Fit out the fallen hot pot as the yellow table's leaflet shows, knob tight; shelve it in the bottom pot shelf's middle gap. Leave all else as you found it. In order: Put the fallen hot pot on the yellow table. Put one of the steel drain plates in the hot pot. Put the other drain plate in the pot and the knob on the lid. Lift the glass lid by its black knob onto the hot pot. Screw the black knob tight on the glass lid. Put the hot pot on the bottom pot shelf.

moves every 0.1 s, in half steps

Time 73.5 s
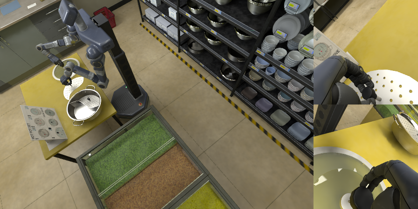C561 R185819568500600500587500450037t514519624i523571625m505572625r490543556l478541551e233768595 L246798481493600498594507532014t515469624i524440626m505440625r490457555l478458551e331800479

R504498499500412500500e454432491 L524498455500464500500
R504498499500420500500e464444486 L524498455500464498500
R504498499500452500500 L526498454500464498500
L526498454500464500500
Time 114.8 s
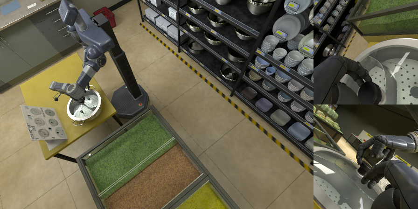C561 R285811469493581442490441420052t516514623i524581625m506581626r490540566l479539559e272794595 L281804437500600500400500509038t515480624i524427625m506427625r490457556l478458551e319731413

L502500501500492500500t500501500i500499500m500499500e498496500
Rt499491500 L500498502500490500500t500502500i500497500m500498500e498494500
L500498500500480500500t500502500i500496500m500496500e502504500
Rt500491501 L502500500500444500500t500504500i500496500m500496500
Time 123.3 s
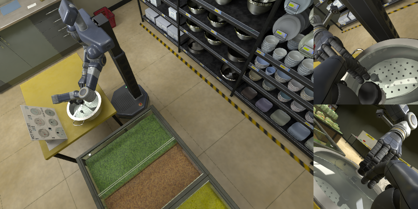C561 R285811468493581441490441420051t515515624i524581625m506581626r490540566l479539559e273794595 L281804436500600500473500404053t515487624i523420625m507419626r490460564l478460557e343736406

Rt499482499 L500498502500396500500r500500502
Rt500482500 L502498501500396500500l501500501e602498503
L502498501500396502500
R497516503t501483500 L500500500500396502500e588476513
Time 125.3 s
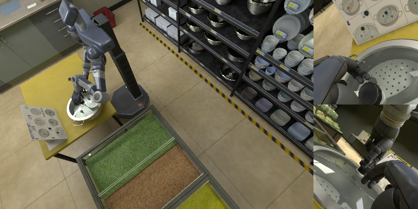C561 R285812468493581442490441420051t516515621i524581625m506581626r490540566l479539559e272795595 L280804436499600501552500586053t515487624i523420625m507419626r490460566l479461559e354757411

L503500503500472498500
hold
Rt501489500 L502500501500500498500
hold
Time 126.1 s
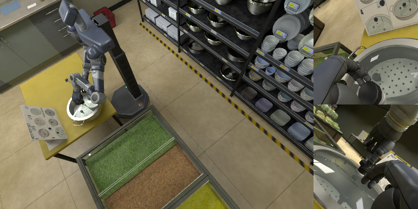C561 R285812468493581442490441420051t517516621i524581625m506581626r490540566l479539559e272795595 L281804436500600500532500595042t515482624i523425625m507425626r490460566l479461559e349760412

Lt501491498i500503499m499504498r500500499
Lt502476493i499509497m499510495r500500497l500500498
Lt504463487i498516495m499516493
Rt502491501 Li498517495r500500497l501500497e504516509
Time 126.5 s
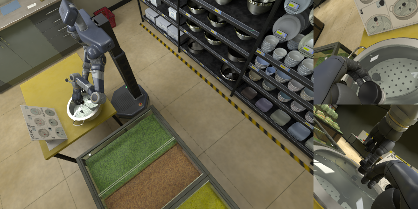C561 R285812468493581442490441420050t516516621i524581625m506581626r490540566l479539559e272795595 L281804437500600500532500595038t515479624i524426625m506426625r490460563l479461557e349760412

Lt504463487i497521495m499520493r500500497e512544524
L500500500l501499498e515562533
Lr500500497l500500498e514564540
Le511560545
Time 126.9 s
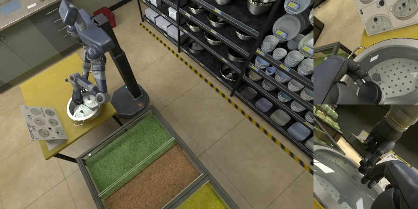C561 R285812468493581442490441420050t517516621i524581625m506581626r490540566l479539559e272795595 L280804437500600501532499595037t515479624i523427625m505427625r490460560l479460555e352771419

Rt501491501 Lr500499497l500500498e510556547
Rt501492501 Le508554548
L502500501500510500500e516544541
L502500500498550500500t503463486r500499498l500499498
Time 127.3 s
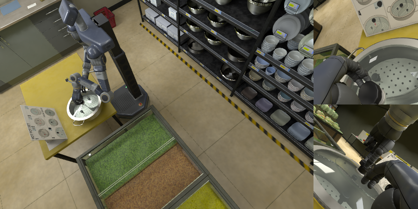C561 R285812469493581442490441420049t517517621i524581625m506581626r490540566l479539559e272795595 L280804437500600501539499592037t515479624i523427625m505427625r490459558l479460553e355782429

Rt501492502 L500500500498588500500
L502500501500604500500e614436471
Rt501493501 L502500501500608500500r500498499l500499499
L503502503502604500500
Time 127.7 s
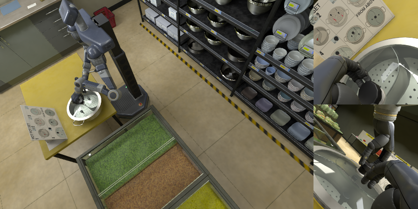C561 R285812468493581442490441420049t517517622i524581625m506581626r490540566l479539559e273795595 L281804436501600499592499538037t515479624i523427626m505427625r490458556l478459551e376771424

Rt501492501 L503502503502600500500
L501502504502594501500
Rt499492502 L500502502502588501500
L500502500502588500500
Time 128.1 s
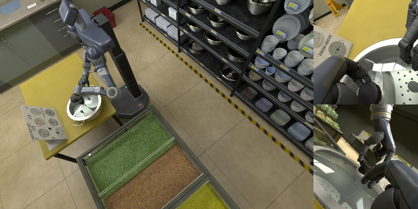C561 R285812468493581442490441420048t518518622i524581625m506581626r490540566l479539559e272795595 L281804436500600500595499470037t515479624i523427625m505427625r490457556l478458551e382754417

Rt498491502 L500500502500592500500
Rt498490501 L500500502500594500500
Rt497489501 L499500502502600500500
L499500504502606500500e405492474
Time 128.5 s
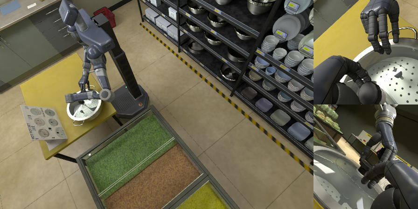C561 R285812468493581442490441420048t518518623i524581625m506581626r490540566l479539559e272795595 L281804436500600500551500414037t515479624i523427625m505428625r490457556l478458551e370752412

Rt497488501 L499500504500610500500
Rt497487501 L501500504500610500500t502463486m501518493e391478484
L501500504500608500500
Rt496486501 L501500504500608498500e391470500
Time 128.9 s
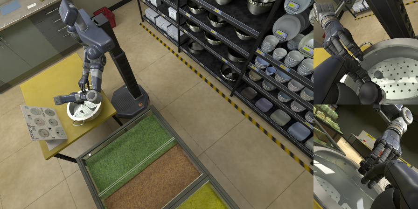C561 R285812468493581442490441420049t517517623i524581625m506581626r490540566l479539559e272795595 L280804436499600500473500404037t518479624i523427625m505428625r490457556l478458551e348748408

Rt496486501 L501500504500610498500e396456505
Rt496486501 L503500503500610500500t497463486m501517494e405438509
R494512501500502502500t495485501 L504500501498610500500t490463487i500521494m501515495e413424514
R502500501500500500500 L500500500500460500500t483464486e530524497
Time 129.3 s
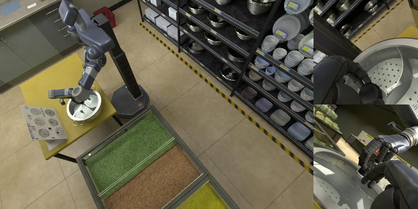C561 R285811468494581441490441420050t518516624i524581625m506581626r490540566l479539559e273795595 L280804437499600499418499442033t527478624i523430625m505430625r490457556l478458551e327735410

Rt494484500 Lt482464486i500517495
L502500500502460500500m501518494
Lt498464487i498514496m500521493
hold
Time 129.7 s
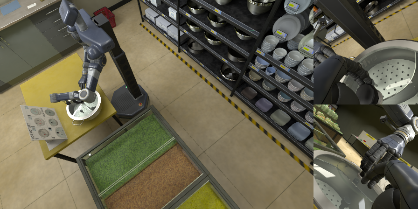C561 R286811468494581441490441420055t513511624i524581625m506581626r490540566l479539559e272795595 L281804437500600501444501417035t513478624i524431625m506426625r490457556l478458551e336743408

Rt500490500 L499500502500502500500
R498514500t500490500 L499500502500506502500
Rt500490500 L499500502499510502500
R496514501t501490500 L499500502498514500500
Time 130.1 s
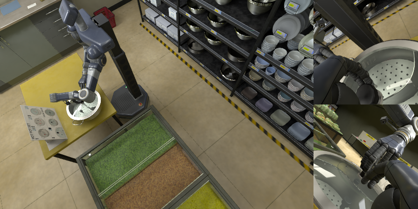C561 R286811468494581441490441420054t514512624i524581625m506581626r490540566l479539559e272795595 L280804437500600501441500419035t513478624i524432625m506426625r490457556l478458551e335743409

Rt500490500 L499500502500516500500
Rt500490500 L499500502500516500500
R496514501 L500500502498512500500
hold
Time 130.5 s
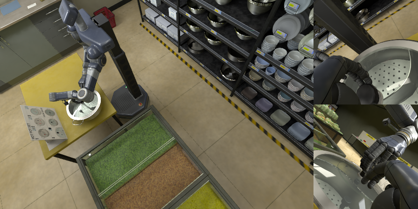C561 R286811468494581441490441420054t515513625i524581625m506581626r490540566l479539559e272795595 L280804437500600501434500425034t516478624i524432625m506426625r490457556l478458551e333742409

hold
L500500502500508500500t498461484i498515495m500522492
L500500502500512500500t498459483i498516495m500523491e490486500
L500500502500520500500t498458482i498517495e482470500
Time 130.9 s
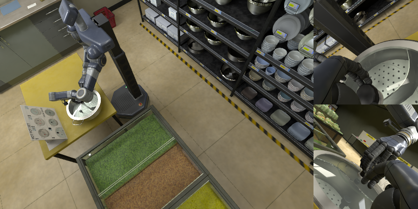C561 R286811468494581441490441420053t515513625i524581625m506581626r490540566l479539559e272795595 L280804437500600501430501429034t517478624i524432625m505427625r490457556l478458551e332741409

Rt500490499 L500500502500526500500
L500500502500532500500
L503500503500534500500e477478506
L503500503498532500500t491459482e472464505
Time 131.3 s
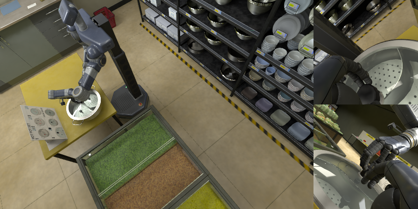C561 R286811468494581441490441420053t517513624i524581625m506581626r490540566l479539559e272794595 L280804437500600501417500445032t522477624i524433625m505428625r490457556l478458551e327737410

Rt498490500 L503500503498528500500
Rt497491500
Rt496491500 L501500504502508500500t489459482i498514495
hold
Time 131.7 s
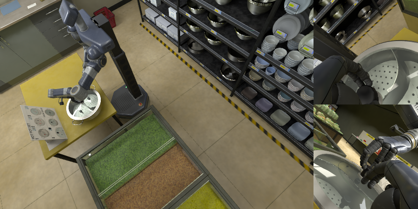C561 R286811468495581441490441420053t517513624i524581625m506581626r490540566l479539559e272795595 L280804436500600501412501453030t520477624i523435624m505428625r490457556l478458551e325734410

Rt496492500
Lt490460482i498512496
hold
Rt495493501
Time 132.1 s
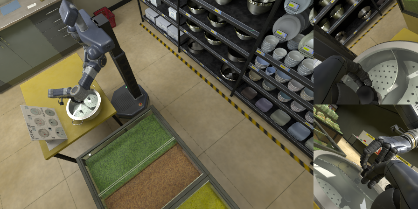C561 R286811468495581442490441420053t517513624i524581625m506581626r490540566l479539559e272795595 L280804436500600500412501453030t519477624i523435624m505428625r490457556l478458551e325734410

hold
hold
Rt494493500
hold
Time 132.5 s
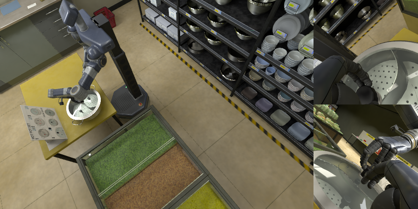C561 R286811468495581442490441420053t517513624i524581625m506581626r490540566l479539559e272795595 L280804436500600500412501453030t518477624i523436624m505428625r490457556l478458551e325734410

hold
hold
hold
hold
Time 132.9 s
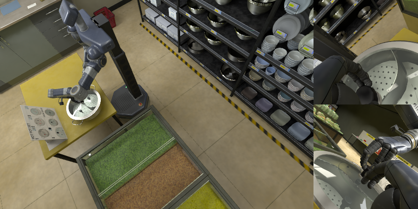C561 R286811468495581442490441420053t516513624i524581625m506581626r490540566l479539559e272795595 L280804436500600500412501453030t518477624i523436624m505428625r490457556l478458551e325734410

Rt495493500
hold
hold
Li499511497
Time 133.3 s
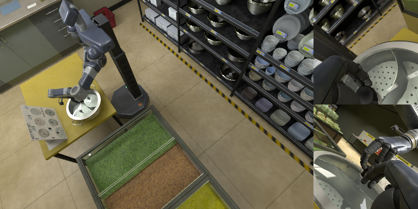C561 R286811469495581442490441420053t516513624i524581625m506581626r490540566l479539559e272795595 L280804436500600500412501453030t518477624i523436624m505428625r490457556l478458551e325734410

hold
hold
hold
hold
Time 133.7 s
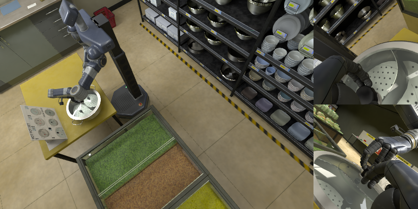C561 R286811469495581442490441420053t516513624i524581625m506581626r490540566l479539559e272795595 L280804436500600500412501453029t518477624i523436624m505428625r490457556l478458551e325734410

hold
hold
Rt495494500
L500500502500500500500
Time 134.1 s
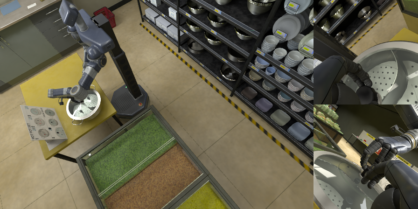C561 R286811469495581442490441420053t516513624i524581625m506581626r490540566l479539559e272795595 L280804436500600500412501452029t518476624i523436624m505428625r490457556l478458551e325734410

hold
hold
Lt492460482i499508497m501522491
Lt497469489i499506498m500517494
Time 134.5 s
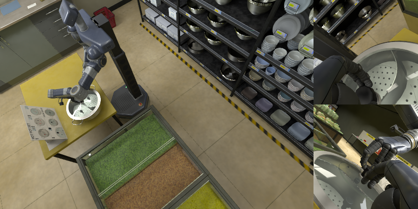C561 R286811469495581442490441420053t515513624i524581625m506581626r490540566l479539559e272795595 L280804436501600500412501452028t516476624i523437624m507428625r490457556l478458551e325734410

L502500508t497489498i500502500m500506499
Rt496493500 L500500510499502502500t500501500i500499500m499499500
L499500511499498502500t500502500i500497500m500498500
L496500509500496500500t498502499i500496500m500496500
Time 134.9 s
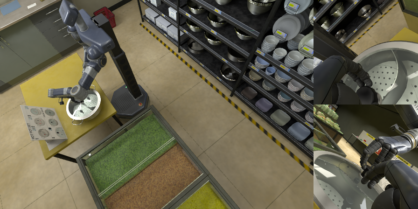C561 R286811469494581442490441420053t514513624i524581625m506581626r490540566l479539559e272795595 L280804436500600499413500451034t519480624i523435624m506427625r490457556l478458551e325734410

L494502510500494500500t498503499i500496500m500496500
Rt498493500 L492504510500492502500t496510500i500484501m500489500r500502504l501501504
L492504510500486502500t495511500i500482500m500493500r500501504l500501503
L494502508500476500500i500485500m500496500r500502507l501502506
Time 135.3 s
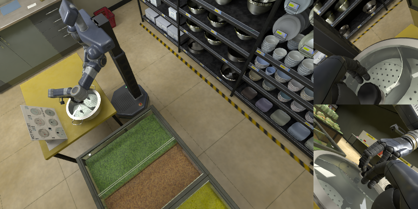C561 R286811469494581442490441420051t514515624i524581625m506581626r490540566l479539559e272795595 L279805438500600499417499444057t515490624i523418625m506417625r490458559l478460554e325735411

Rt499492500 L497500505500448500500t499501500i500496500l500501503e533510490
Rt499491500 L500500502500418500500t500498501i500502501r500500504l500500503e557510482
L502500500500404502500r500500502l500500502
L502498500500402502500r500500502e591516484
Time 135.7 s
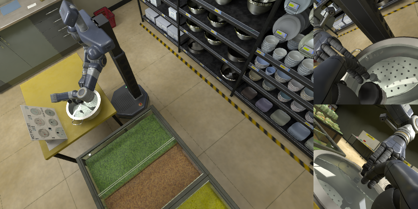C561 R286811468494581441490441420051t514515624i524581625m506581626r490540566l479539559e272796595 L278805438500600499465499406056t515489624i523418625m506418625r490459564l478460558e336738407

Rt499489501 L502498500500404502500
L502500501500404500500r500500501l501500501e596506495
Rt500490501 L500500502500402500500e593496500
Rt500489500 L500498502500402502500l500500501
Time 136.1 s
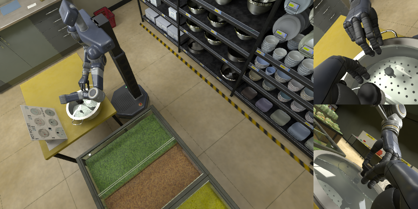C561 R286811468494581441490441420051t514515625i524581625m506581626r490540566l479539559e272796595 L278805438500600499537499407056t515489625i523418626m506418625r490459565l479461559e356739406

L500498502500402502500e585484510
Rt500488500 L500500502500406502500
L500498500500422502500e543452506
Rt500487500 L500498502500440502500e511432501
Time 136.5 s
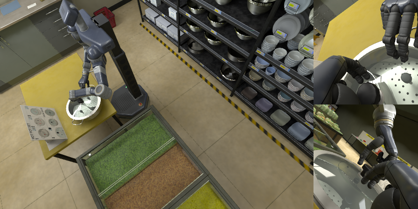C561 R286811468494581441490441420051t515515625i524581625m506581626r490540566l479539559e272795595 L279805438500600499585500448056t515489625i523418626m506418625r490459566l478461559e371732408

L500500500500448500500
Rt500486499 L498500500500450500500e477424499
Rt500486499 L499500502500454500500e471434501
L501498506502458501500
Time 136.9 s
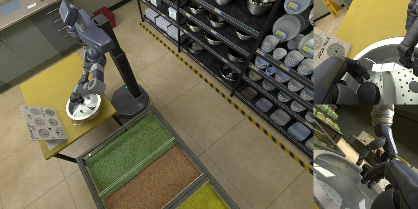C561 R286811468494581441490441420052t515514624i524581625m506581626r490540566l479539559e272795595 L279805438501600499598499480056t515489625i523418626m506418625r490459566l478461559e367716408

L501498506502458501500
L500498500500458500500
L500500498500448500500
L500500500498426500500e499610504
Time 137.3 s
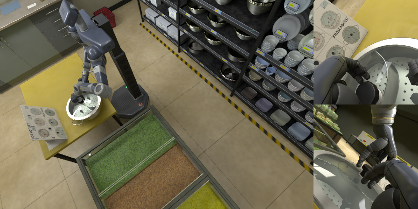C561 R286811468494581441490441420053t515513624i524581625m506581626r490540566l479539559e272796595 L279805439500600500598500518056t515489625i523418626m506418625r490459566l478461559e372730408

Rt500488500 L498498500498408500500
Rt500489500 L498498499498400500500e425606506
L498500500500400500500
Rt500489500 L499500502500402500500e389578517
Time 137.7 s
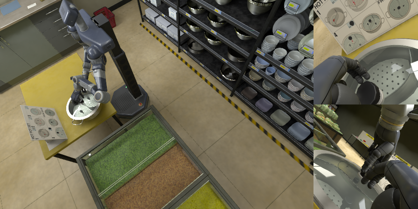C561 R286811468494581441490441420052t516514624i524581625m506581626r490540566l479539559e272796595 L278805438499600501561500580056t515489625i523418626m506418625r490459566l478461559e359753410

Rt500489500 L502500501498420499500
L503500503498460499500
Rt499490500 L503500503500490498500
hold
